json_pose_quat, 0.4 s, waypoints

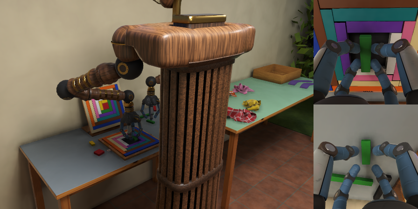R 588 -317 855, 0 0 -100, 57 82 0, 48, tips 0 -34 179, 34 0 178, 0 34 178, -33 0 179. L 429 -15 845, -11 -1 -99, -69 72 7, 36, tips 0 28 178, 28 0 178, 1 -27 178, -27 0 177. Base. Camera -906 949 1715, 70 -62 -36, -66 -75 1
{"right": {"position": [0.588, -0.317, 0.855], "rotation": [0.002, -0.301, -0.954, -0.001], "gripper": 0.048, "thumb": [0.000, -0.034, 0.179], "index": [0.034, 0.000, 0.178], "middle": [0.000, 0.034, 0.178], "ring": [-0.033, 0.000, 0.179]}, "left": {"position": [0.429, -0.015, 0.845], "rotation": [0.051, 0.371, -0.927, -0.016], "gripper": 0.036, "thumb": [0.000, 0.028, 0.178], "index": [0.028, 0.000, 0.178], "middle": [0.001, -0.027, 0.178], "ring": [-0.027, 0.000, 0.177]}, "base": [0.000, 0.000, 0.000]}

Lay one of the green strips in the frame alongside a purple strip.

{"right": {"position": [0.589, -0.317, 0.839], "rotation": [0.000, -0.298, -0.955, 0.000], "gripper": 0.046, "index": [0.033, 0.000, 0.178], "middle": [0.000, 0.033, 0.178]}, "left": {"position": [0.433, -0.015, 0.835], "rotation": [0.055, 0.371, -0.927, -0.016], "gripper": 0.032, "thumb": [0.000, 0.026, 0.177], "index": [0.026, 0.002, 0.177], "middle": [-0.001, -0.026, 0.177], "ring": [-0.026, -0.001, 0.177]}, "base": [-0.001, 0.000, 0.000]}
